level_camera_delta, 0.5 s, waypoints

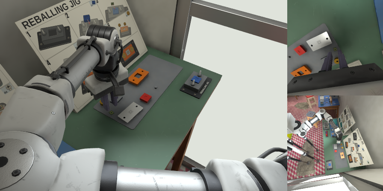R -87 500 441, 0 100 1, -75 1 -66, 19. Base. Camera 546, 2 72 69, 100 -3 0

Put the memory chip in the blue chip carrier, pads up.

R500535500500499500500
